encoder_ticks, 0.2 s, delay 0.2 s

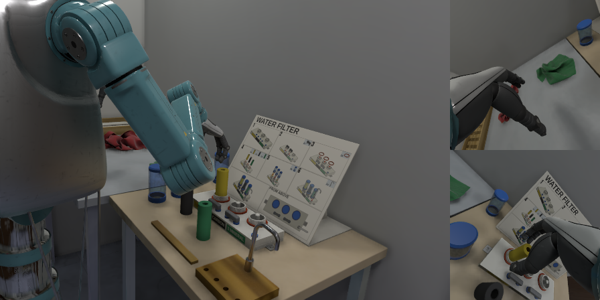R joints 27 24 -34 117 2 -100 55, 466 -199 157, 0 -1 -100, 94 -35 0, 60, tips 15 9 124, 21 84 125, 4 84 125. L joints 74 61 -77 126 46 -76 68, 459 237 246, 0 0 -100, -100 0 0, 96, tips 15 12 123, 21 -106 124, 4 -106 125. Torso joints 390. Base. Camera -364 -775 480, 81 51 -28, 55 -83 7
2351,2324,1660,3378,2074,907,2678,60,15,9,124,21,84,125,4,84,125,2890,2741,1171,3486,2567,1179,2819,96,15,12,123,21,-106,124,4,-106,125,390,0,0,2048

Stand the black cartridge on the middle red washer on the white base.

2233,2333,1607,3494,1986,882,2739,61,15,9,124,21,84,125,4,85,125,2890,2741,1171,3485,2567,1180,2819,96,15,12,123,21,-106,124,4,-106,125,390,0,0,2048
